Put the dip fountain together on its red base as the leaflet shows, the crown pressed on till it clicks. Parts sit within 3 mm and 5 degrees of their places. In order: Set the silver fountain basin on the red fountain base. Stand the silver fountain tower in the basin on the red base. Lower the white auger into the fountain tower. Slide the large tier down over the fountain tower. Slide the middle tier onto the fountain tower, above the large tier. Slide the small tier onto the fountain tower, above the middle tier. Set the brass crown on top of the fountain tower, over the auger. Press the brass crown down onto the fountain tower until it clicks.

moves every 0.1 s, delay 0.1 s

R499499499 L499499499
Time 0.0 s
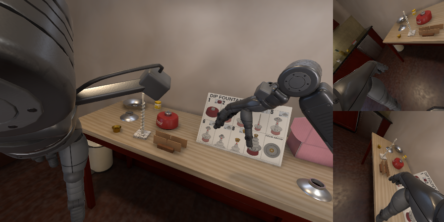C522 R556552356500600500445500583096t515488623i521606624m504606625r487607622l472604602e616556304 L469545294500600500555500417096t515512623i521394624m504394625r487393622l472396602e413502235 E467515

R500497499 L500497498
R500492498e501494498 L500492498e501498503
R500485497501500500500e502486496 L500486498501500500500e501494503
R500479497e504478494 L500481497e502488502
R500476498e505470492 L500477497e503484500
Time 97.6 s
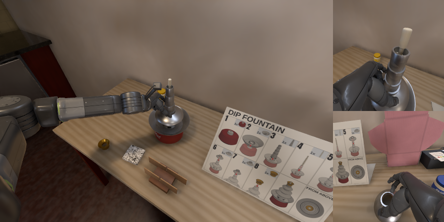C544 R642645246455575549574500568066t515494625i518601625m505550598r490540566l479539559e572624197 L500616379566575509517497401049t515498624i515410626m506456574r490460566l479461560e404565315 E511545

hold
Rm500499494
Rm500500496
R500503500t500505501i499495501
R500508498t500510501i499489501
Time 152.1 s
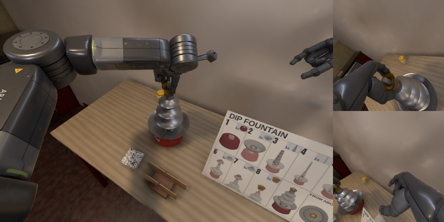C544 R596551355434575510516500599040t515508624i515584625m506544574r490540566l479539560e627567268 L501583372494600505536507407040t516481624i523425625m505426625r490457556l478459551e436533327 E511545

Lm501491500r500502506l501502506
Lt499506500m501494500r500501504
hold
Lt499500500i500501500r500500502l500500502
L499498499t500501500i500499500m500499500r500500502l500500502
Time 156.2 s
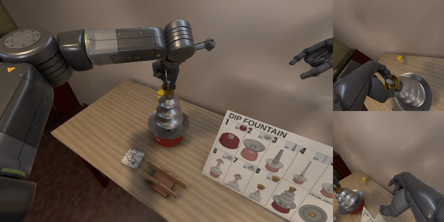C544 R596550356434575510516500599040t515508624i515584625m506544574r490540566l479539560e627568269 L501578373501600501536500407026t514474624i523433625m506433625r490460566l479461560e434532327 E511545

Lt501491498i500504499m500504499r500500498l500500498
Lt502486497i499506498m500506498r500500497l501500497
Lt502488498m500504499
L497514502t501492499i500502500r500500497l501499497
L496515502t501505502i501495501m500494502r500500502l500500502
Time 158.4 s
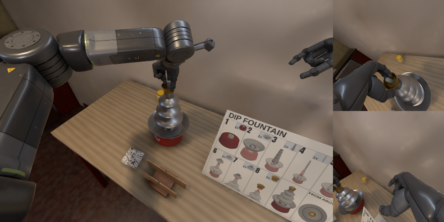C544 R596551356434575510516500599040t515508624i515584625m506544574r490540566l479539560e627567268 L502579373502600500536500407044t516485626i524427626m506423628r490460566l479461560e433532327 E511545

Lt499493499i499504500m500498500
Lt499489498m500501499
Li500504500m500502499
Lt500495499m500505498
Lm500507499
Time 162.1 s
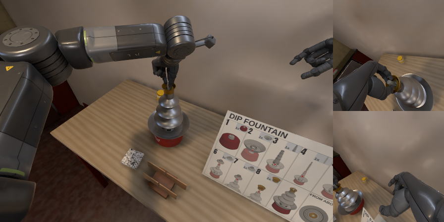C544 R596551355434575510516500599040t515508624i515584625m506544574r490540566l479539560e627567268 L501577373500600500536500407016t515469624i524438625m506438625r490460566l479461559e434531326 E511545

L499505499
L498506499
L498507499t500500499
L498508498
L498509499t499502500m500498501
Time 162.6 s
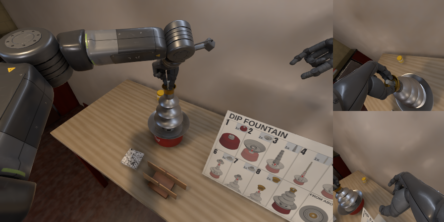C544 R596551355434575510516500599040t515508624i515584625m506544574r490540566l479539560e627567268 L501580374500600500535500406013t516467624i523438625m506439625r490460566l479461560e434532326 E511545

L498511499m500497501
L498513499t499505501i501497500m500496501
L498514499t499506501m500494502
L498514499t499508502i501495501m500493503
Lt499510502m500492503
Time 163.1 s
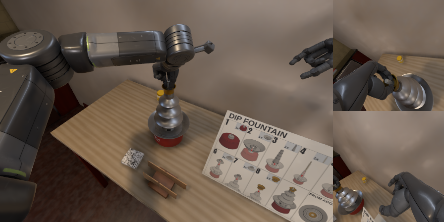C544 R596551356434575510516500599040t515508624i515584625m506544574r490540566l479539560e627568269 L501581374500600502535501407008t515464622i523439624m506441623r490460566l479461560e434533327 E511545

Lt500512503i501495502m500492504
Lt500513504i501495502m500491504
Lt500515504i501494502m500491504
Lt500516504m500490504
L497514500t500518503
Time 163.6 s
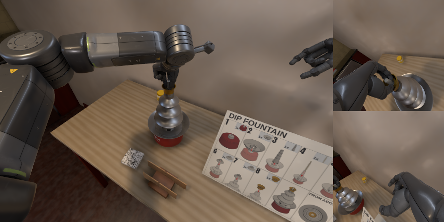C544 R596550356434575510516500599040t515508624i515584625m506544574r490540566l479539560e627568269 L502581374501600502535501407008t515462623i523439625m506440624r490460566l479461560e434533327 E511545

Lt500520503i501494501m500489503
Lt500521504m500489504
Lt500522504i502493501m500488504
Lt500523504m500487504
Lt500524503
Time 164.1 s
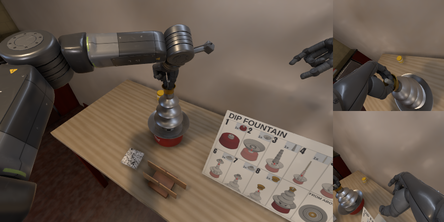C544 R596550356434575510516500599040t515508624i515584625m506544574r490540566l479539560e627568269 L501581374501600502536501407008t515463623i523439625m506441624r490460566l479461560e434533327 E511545

Lt500525503i502491502m500485504
Lt500527503m500484505
Lt500528503i502490502
Lt500529503m500483505
Lt500530503i502489502m500482505
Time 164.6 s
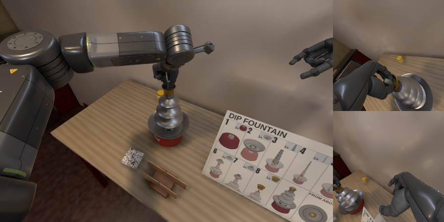C544 R596550356434575510516500599040t515508624i515584625m506544574r490540566l479539560e627567269 L501581374500600502536502407009t515464623i524439625m506441624r490460566l479461560e434533327 E511545

Lt500531503m500481505
Lt500532503i502488503m500480506
Lt500533503m500479506
Lt500534503i502487503
Lm500478506
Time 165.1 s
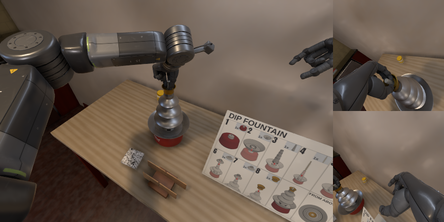C544 R596550356434575510516500599040t515508624i515584625m506544574r490540566l479539560e627567269 L501581374500600502536502407009t515464623i523439625m506441624r490460566l479461560e434533327 E511545

Lt500535502i502486502m500477505
Lt501536502
Lt501537502i502485503m500476506
Lt501541501i502482502m500472505
L497516500i502481502m500471505
L497517500i502480502m500470505
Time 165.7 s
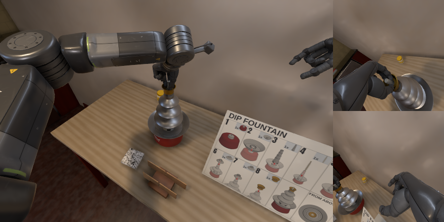C544 R596550356434575510516500599040t515508624i515584625m506544574r490540566l479539560e627567269 L501581374500600502535502406009t515463623i523439624m506440624r490460566l479461560e434533328 E511545

L497519500t502541501i502479502m500469504
L497521500i502479503m500468505
L497522501i502479503m500467505
L497524501t503543503i502479503m500467505
L497526501t503544503i503479503m500467505
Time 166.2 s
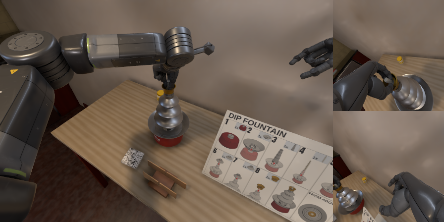C544 R596550356434575511516500599040t515508624i515584625m506544574r490540566l479539560e627568270 L502581375501600504535503407009t515461621i523436625m506438624r490460566l479461560e434533328 E511545

L497527501t503545503i503478503m500466505
L499502504500500500500t504546502i503478502m500466504
Lm500466504
Li503479501m499468504
Lt502542501
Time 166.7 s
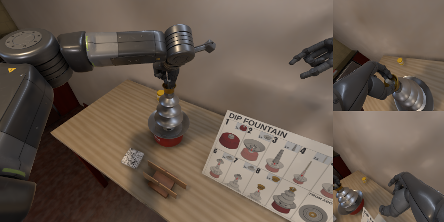C544 R596550356434575510516500599040t515508624i515584625m506544574r490540566l479539560e627567268 L502579374501600505535504407018t518466623i524432626m506433625r490460566l479461560e434532327 E511545

Li503483501
Lt500530502i502490501m500481503
Lt499498500i499507499m500502500r500500498l500500499
Lt500465492i497525495m500526493r500500497l501500497
Lt502455489i497525494m500530491
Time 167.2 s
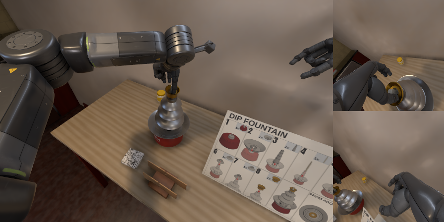C544 R596551356434575510516500599040t515508624i515584625m506544574r490540566l479539560e627567268 L502580374501600504535503407031t516476625i524431626m506428626r490460564l479461558e434533327 E511545

Lt502471490i498516495m500517494r500500497l501499497
Lr500500497l501500497
hold
Lr500500497l500500498
L499503499t502480493i498513496m499511496
L498501500500500501500t501492498i499505499m500504499r500499500
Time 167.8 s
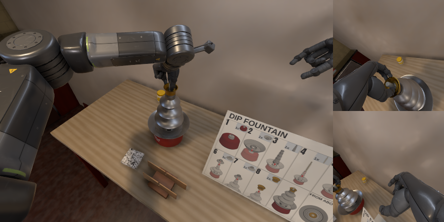C544 R596550355434575510516500599040t515508624i515584625m506544574r490540566l479539560e627567268 L502580374502600503535503406024t515472624i524432625m506432625r490460560l479461554e434533327 E511545

L498498500499500501500t500501500i500499500m500499500r500500502l500500501
L498494500499500501500t500501500i500498500
L499491500499500501500t500502500i500498500m500498500
L499490499t500502500i500498500m500498500
L499492497499500501500t500505500i500495500m500495500l501500501
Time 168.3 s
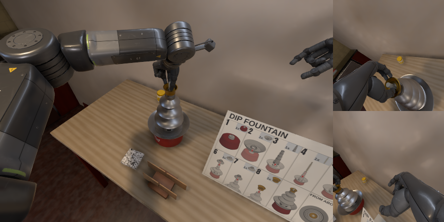C544 R596551355434575510516500599040t515508624i515584625m506544574r490540566l479539560e627567267 L502578374500600501535501406030t515474624i525430625m506429625r491460561l479460555e435531326 E511545

L499495495t500511501i500490500m500489500r500500502l500500502
L499496495t500516501i499486500m500485500l500501502
L499498495t500514500i499489500m500489500r500500502l500501502
L499499496r500500502l500500502
L499499496
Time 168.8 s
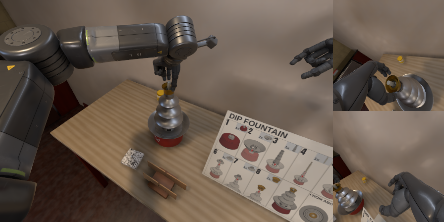C544 R596551355434575510516500599040t515508624i515584625m506544574r490540566l479539560e627567268 L502577373499600500535501406061t515490625i524415626m506414625r491460563l479461557e435530326 E511545

L499499497r499500502l500500502
hold
hold
L496505502500500499500r500500501
L494511505
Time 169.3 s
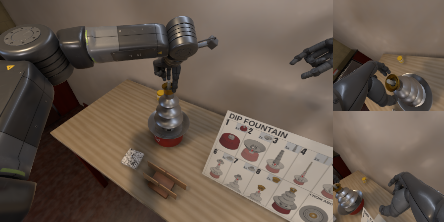C544 R596551355434575510516500599040t515508624i515584625m506544574r490540566l479539560e627567268 L502577372500600500535500406063t515493624i524414626m506414625r490460566l478461559e434531326 E511545

L494517504
L497518501
L499512499
hold
hold
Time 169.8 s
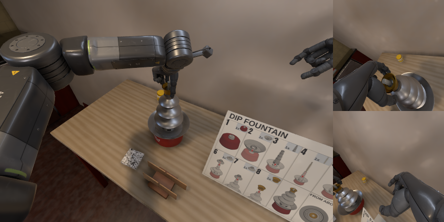C544 R596551355434575510516500599040t515508624i515584625m506544574r490540566l479539560e627567267 L501584374500600500535500406064t515493624i524414626m506414625r490460566l478461560e433534326 E511545

hold
hold
Lt500493500i500505500m500506500
Lt500488500i500510500m500511500
Lt500487500i500511500m500512500
Lt500489500i500512500m500512500
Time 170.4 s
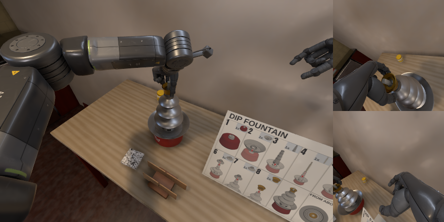C544 R596551355434575510516500599040t515508624i515584625m506544574r490540566l479539560e627567267 L501584374500600500535500406045t515483624i524423626m506423626r490460566l478461560e433534327 E511545

Lt500491500i500506500m500506500
Lt500503500m500506500
Lt500499499m500501499
Lt501494499i499505499m500503499r500499498l501499498
L499500499t501487498i499506499m500503498r500500497
Lm500504499l501499497
Li499507498m500506498r500500497
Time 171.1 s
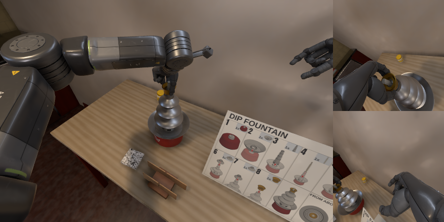C544 R596551355434575510516500599040t515508624i515584625m506544574r490540566l479539560e627567268 L501584374500600500535500406036t515479624i524428626m506429625r490460564l479460557e433534327 E511545

Lr500500497l501500498
Lr500500497l500500498
Lr500500497l500500498
hold
Lr500499497l500499498
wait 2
Li500507499r500499498l500499498
hold
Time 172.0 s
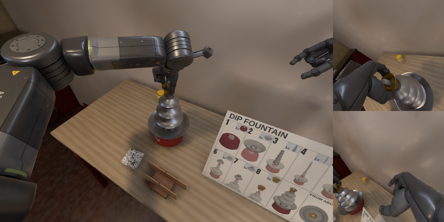C544 R596551355434575510516500599040t515508624i515584625m506544574r490540566l479539560e627567268 L501584374500600500535500406035t515479624i524428625m506429625r490458557l478458551e434534327 E511545

hold
L498498499i499507499r499499499
L498497499
L499496499
hold
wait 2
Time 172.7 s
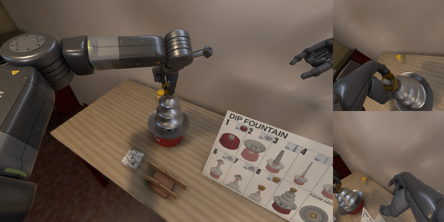C544 R596551355434575510516500599040t515508624i515584625m506544574r490540566l479539560e627567267 L501584373500600500535500406036t515479624i524428625m506429625r490458556l478458551e433534326 E511545

hold
hold
hold
L498499499t501492499i499505499m500504499r500499500
L498500499t500497500i500502500m500501500r500499500
Lt500501500i500499500m500499500r500501500
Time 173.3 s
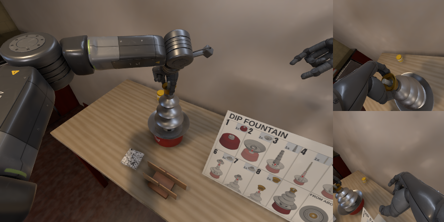C544 R596551355434575510516500599040t515508624i515584625m506544574r490540566l479539560e627567267 L501584373500600500535500406036t515479624i524428625m506429625r490458556l478458551e433534326 E511545

Lt500501500i500499500m500499500r500501500
Lt500502500i500498500m500498500
Lt500502500i500497500m500497500
L499498499t500506500i500493500m500493500r500500501l500501501
Lt500512500i500489500m500488500r500502503
L499497499t500519499i499485500m500484500r500501506l501502505
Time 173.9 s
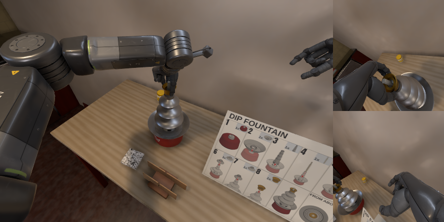C544 R596551355434575510516500599040t515508624i515584625m506544574r490540566l479539560e627567268 L501584374500600500535500406051t515487624i524420626m506421625r490459557l478459552e433534327 E511545

L498496499t500516500i499486500m500485500l501501503
L498487499t500508500m500490500r500500503l501502504
L498477499r500500502l500500504
L499471499r500500502
L497470497r500500502
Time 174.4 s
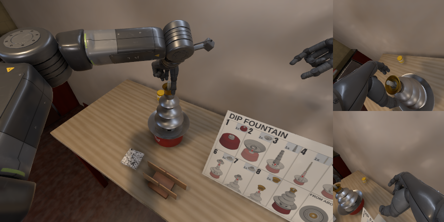C544 R596551355434575510516500599040t515508624i515584625m506544574r490540566l479539560e627567267 L501576374500600500535500406080t515501624i523406626m506406625r490460563l478461558e434530326 E511545

L489472491r500500502l501500501
L479476483r500500502
L468481475r500500502l501500501
L460486469
L457491466499499500500e458489482
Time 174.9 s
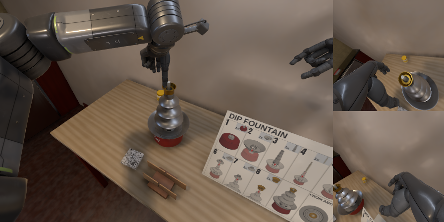C544 R596551355434575510516500599040t515508624i515584625m506544574r490540566l479539560e627567268 L490565364500600501535501406080t515501624i523406626m506406625r490460566l479461560e421525321 E511545

L457494464e457488478
L458496464499500500500
L459498465
L463498470e464497475
L469499476e470495476
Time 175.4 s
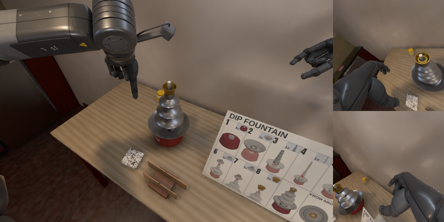C544 R596551355434575510516500599040t515508624i515584625m506544574r490540566l479539560e627567268 L469563346500600500535500407080t515501624i523406626m506406625r490460566l479461560e400523309 E511545

L482499485
hold
hold
hold
hold
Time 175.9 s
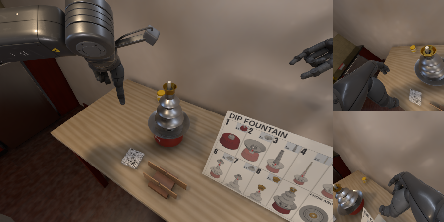C544 R596551356434575510516500599040t515508624i515584625m506544574r490540566l479539560e627567268 L465563343500600500535500407080t515501624i523406626m506406625r490460566l479461560e396522305 E511545

hold
L499499498
hold
hold
hold
hold
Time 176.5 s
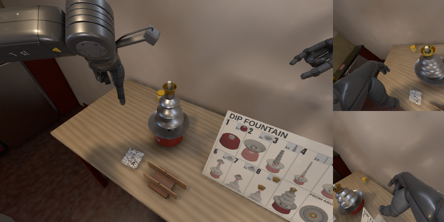C544 R596551355434575510516500599040t515508624i515584625m506544574r490540566l479539560e627567268 L465563343500600500536500407080t515501624i523406626m506406625r490460566l479461560e397522305 E511545

hold
hold
hold
hold
hold
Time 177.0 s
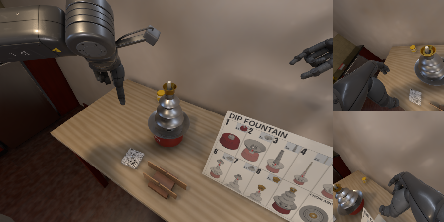C544 R596551355434575510516500599040t515508624i515584625m506544574r490540566l479539560e627567268 L465563343500600500536500407080t515501624i523406626m506406625r490460566l479461560e397522305 E511545

hold
hold
hold
hold
hold
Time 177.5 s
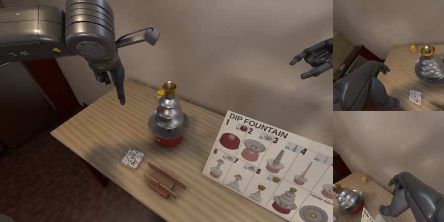C544 R596551355434575510516500599040t515508624i515584625m506544574r490540566l479539560e627567268 L465563343500600500536500407080t515501624i523406626m506406625r490460566l479461560e397522305 E511545

done
